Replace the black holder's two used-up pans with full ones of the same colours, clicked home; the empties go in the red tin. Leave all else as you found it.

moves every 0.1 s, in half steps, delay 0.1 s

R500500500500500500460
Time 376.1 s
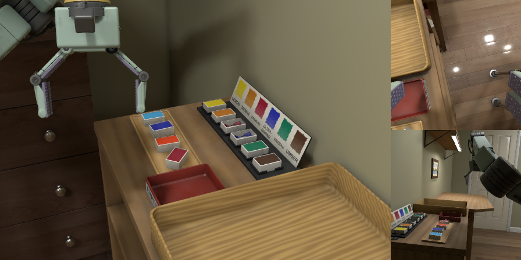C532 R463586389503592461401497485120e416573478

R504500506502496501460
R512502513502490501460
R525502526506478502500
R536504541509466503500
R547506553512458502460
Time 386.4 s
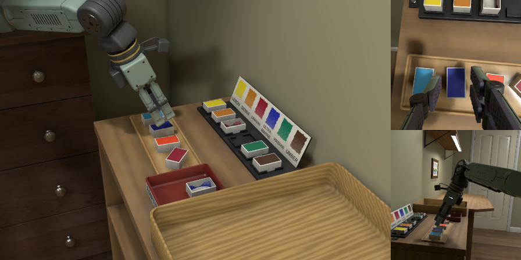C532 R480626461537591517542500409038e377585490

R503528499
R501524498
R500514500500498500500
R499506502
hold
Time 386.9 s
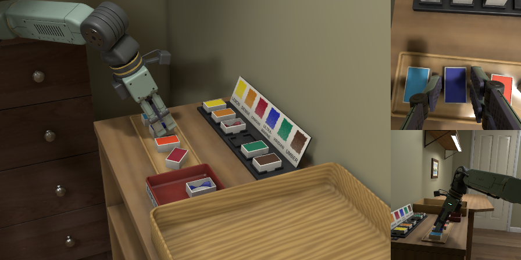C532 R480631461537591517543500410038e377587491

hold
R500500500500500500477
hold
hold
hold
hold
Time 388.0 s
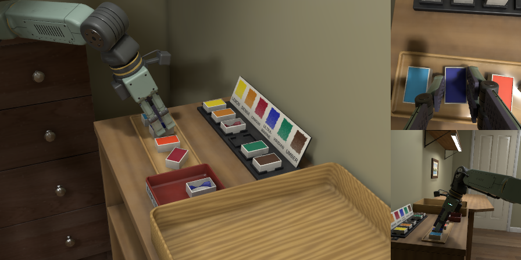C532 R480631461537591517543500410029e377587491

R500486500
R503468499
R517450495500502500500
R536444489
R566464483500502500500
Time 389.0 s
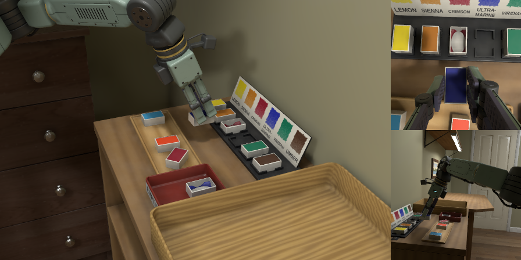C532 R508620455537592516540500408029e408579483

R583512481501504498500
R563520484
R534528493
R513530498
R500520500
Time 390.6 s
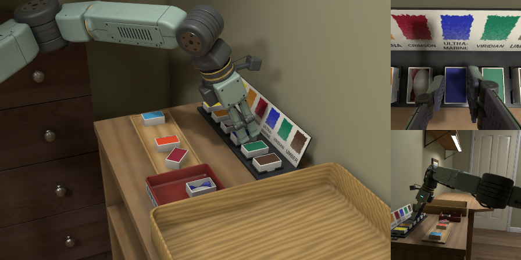C532 R524629451538591515538500407029e419584479

R500514500
R500518500500500500500
R500524500
R500528500
R502534501
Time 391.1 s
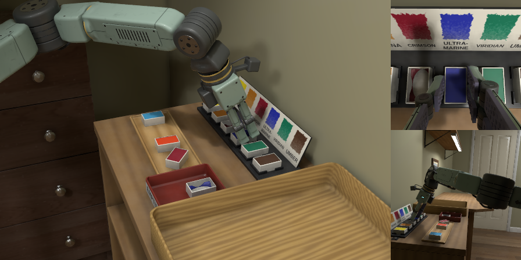C532 R524630451539591516538500407029e419584479

R502536501
R502542501
R502546501
R502552501
R504506501499500502500
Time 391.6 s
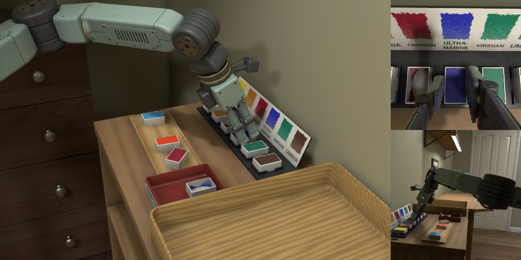C532 R524630451541590516538499407029e418585480

R504506501499500504500
hold
hold
hold
hold
R502502501501500504500
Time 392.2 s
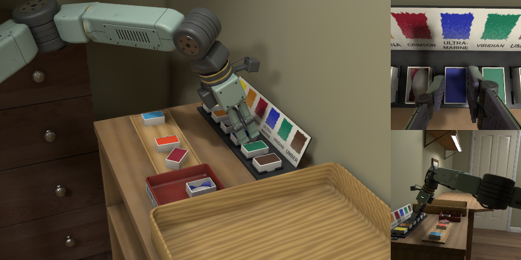C532 R524630451540591516538499407029e418584480

R502498501
R500496500
hold
hold
R500500500500500500500
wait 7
R500500500500500500510
R500500500500500500508
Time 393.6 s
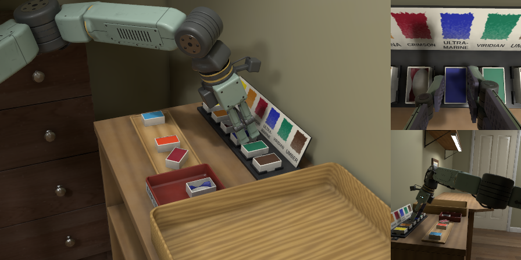C532 R524630451538591515538500407029e419584479

hold
hold
R500498500
R500488500
R499476502
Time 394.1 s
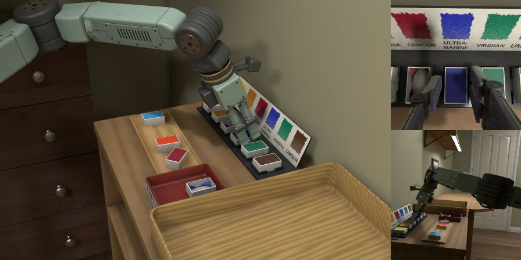C532 R524629451538591515538500407037e419583479

R494462511
R489458524
R481476542499500502500
R477496551
R481504540
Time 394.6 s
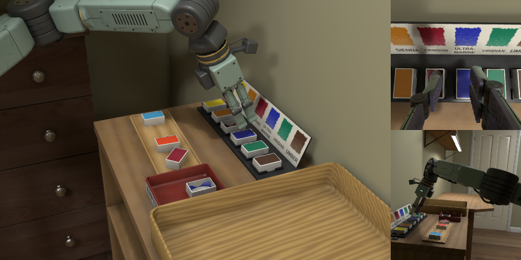C532 R521622458538591515538500408037e414581481

R487502525
hold
hold
hold
hold
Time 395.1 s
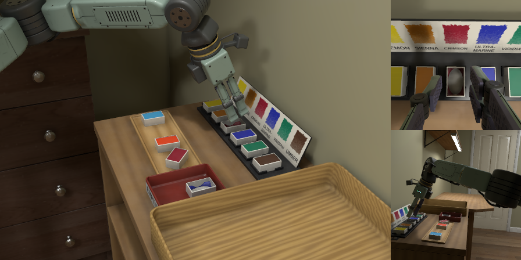C532 R519622462538591515538500407037e411581482

R501510503
R503518503
R504526501
R504526499
R502524501
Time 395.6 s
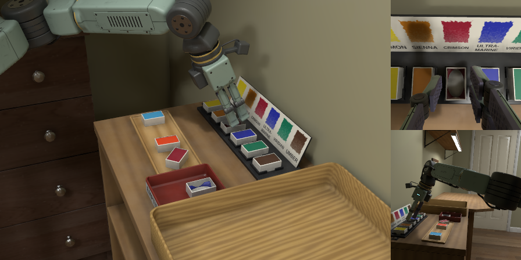C532 R519627462538591515538500407037e412583483

R500520500
R500512500
hold
hold
R500500500500500500478
hold
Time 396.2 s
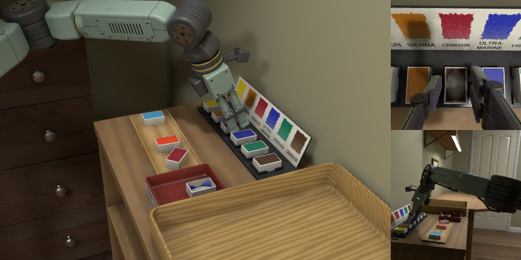C532 R519630463538591515538500407037e412585483

hold
hold
hold
hold
hold
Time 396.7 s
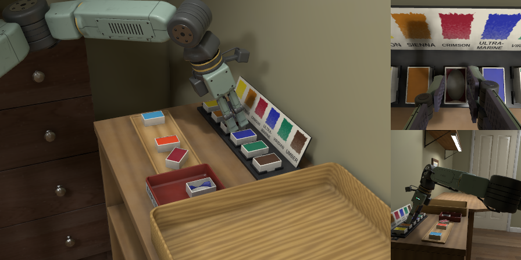C532 R519630463538591515538500407029e412585483

hold
hold
hold
R498488499
R498476499
R498458499
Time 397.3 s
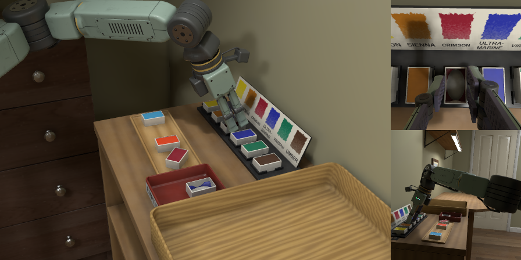C532 R520629463538591515538500407029e412584483

R497456497
R488460479
R475460453
R461474426
R453492413
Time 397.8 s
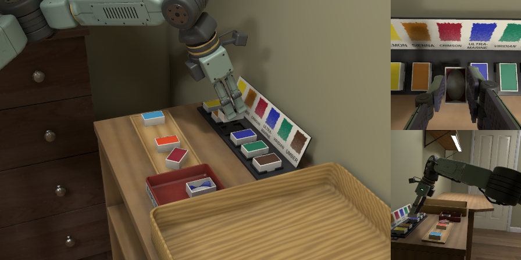C532 R515618455538591515538500408029e410577482

R449502405
R446502402
R448502403
R446502402
R446502402e523486483
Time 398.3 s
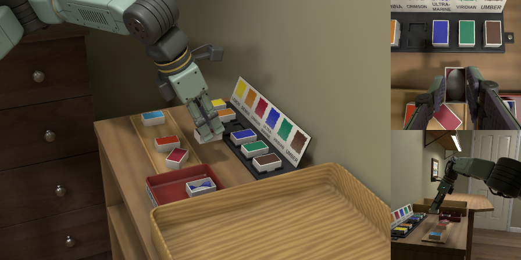C532 R502618430538591516538500408029e412572479

R446502402
R451504410
R457506419e540498476
R471516445e543530488
R487524472
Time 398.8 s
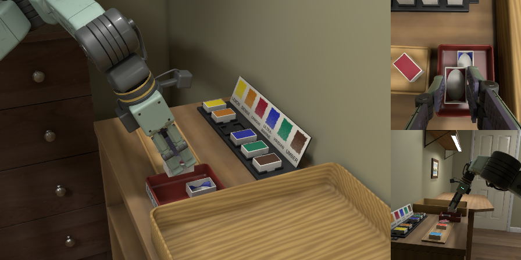C532 R489619406538591515538500407029e421571474

R496518492
hold
R500500500
hold
R500502500
R500510500
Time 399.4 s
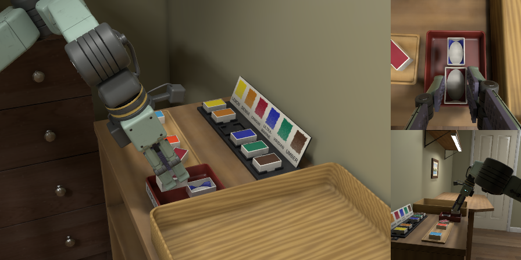C532 R488622404538591515538500407029e422573474

R500520500
R500530500
R500536500
R500532500
R500524500
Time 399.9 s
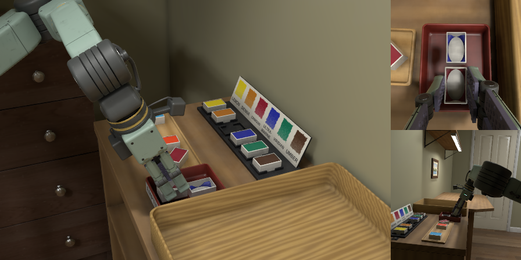C532 R488629404538591515538500407029e423576475

R500512500
R500504500500500500510
R499502502500500500509
hold
R500500500
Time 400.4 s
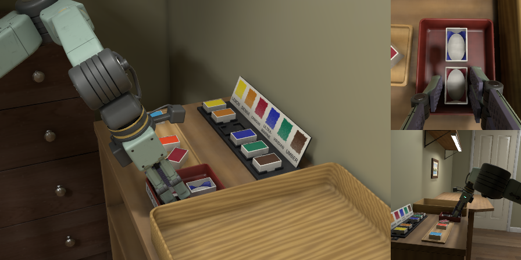C532 R488631404538591515538500407038e423577475

hold
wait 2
R500488500
R500474500
R500452506500496500500
R502440513500488500500
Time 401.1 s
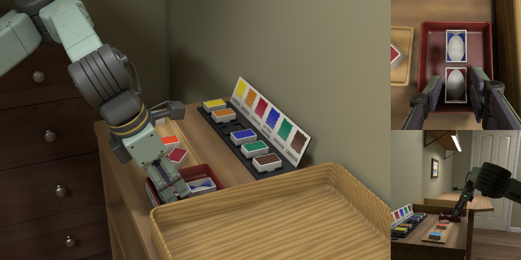C532 R488627404538591515538500408038e422574474

R502456530500474500500
R503480550500458500500
R504498559500452500500
R504504559500450500500
R504508559502450501500e498496499
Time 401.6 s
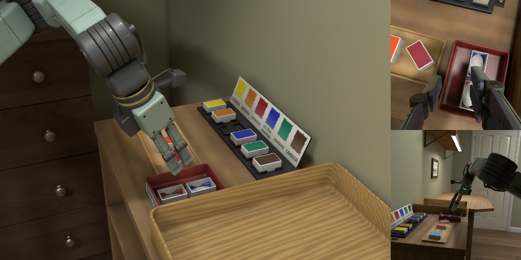C532 R489620415531591526565499424038e419569474

R504508559502450501500
R504508554500454500500
R502506547500460500500
R500504534500470500500
R501502522500480500500
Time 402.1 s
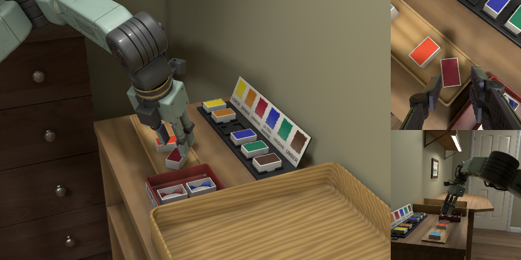C532 R489622429517592536590500457038e418568474

hold
R501500503
hold
hold
R501512503
R501524504
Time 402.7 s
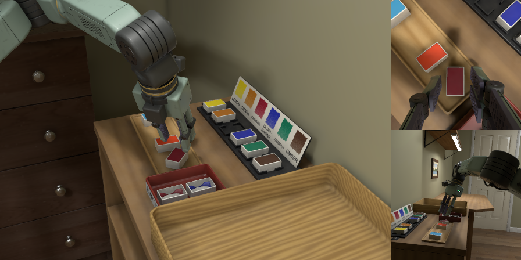C532 R490622431515592537593500463038e418568474

R501530504
R501530503
R501528503
R502524501
R500514500
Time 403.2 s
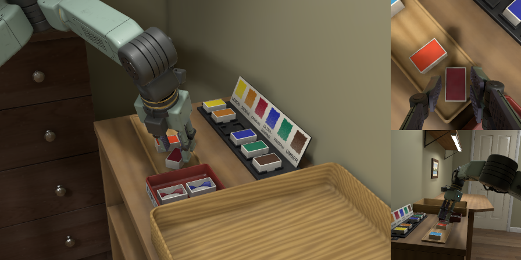C532 R490629432515592537593500463038e419571475

hold
hold
R500500500500500500477
hold
hold
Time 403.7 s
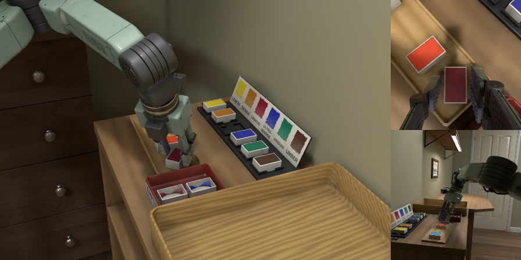C532 R490631432515592537593500463037e419572475

hold
hold
hold
hold
hold
